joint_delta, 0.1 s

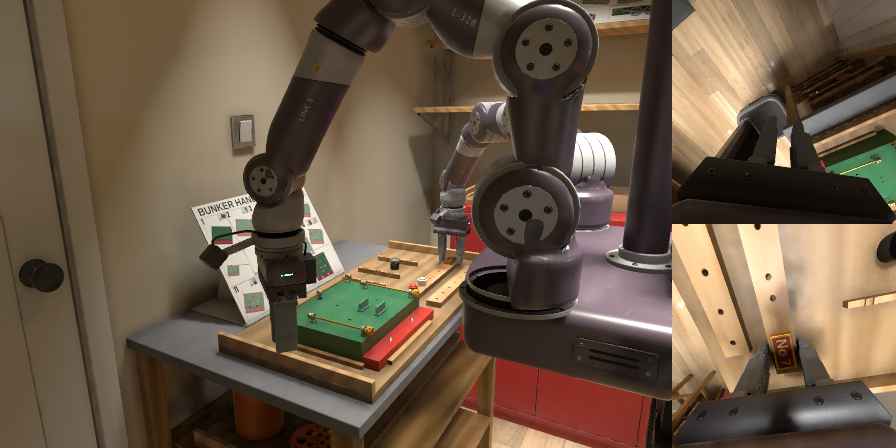R joints 47 62 21 53 0 44 42, 411 -569 46, 0 0 -100, 100 1 0, 42. L joints 16 -3 50 104 0 30 -147, 345 271 180, 0 0 -100, 76 -64 0, 22. Torso joints 775. Base. Camera -58 747 494, 53 -81 -24, -84 -54 -3

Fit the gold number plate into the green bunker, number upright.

R500503498497500503500458 B500500500
